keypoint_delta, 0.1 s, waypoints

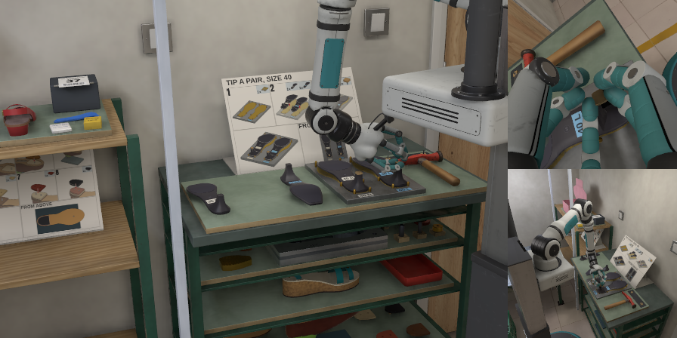R 364 561 1628, 83 51 21, -49 86 -17, 23, tips 0 -19 145, 15 -5 144, 14 14 145, -13 14 145, -15 -5 144. Base. Camera 665, -1 34 94, 100 3 0

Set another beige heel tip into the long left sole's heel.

R499501500493511498506487503t500500500i500500500m495499499r504498499l500499500 B501500500
